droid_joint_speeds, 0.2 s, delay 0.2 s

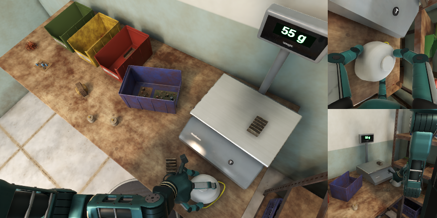R joints 100 -6 103 36 -80 40, 83 -408 49, -6 -72 -69, -89 -27 36, 86, tips 0 -59 153, 33 19 151, -49 28 152. Torso joints 765. Camera 17 -359 801, 46 5 -88, -14 -98 -13

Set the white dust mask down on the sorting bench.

[0.00, 0.00, 0.01, 0.00, -0.01, 0.01, 0.40, 0.000, -0.016, 0.000, 0.000, 0.000, 0.000, -0.016, 0.006, 0.000, 0.000]
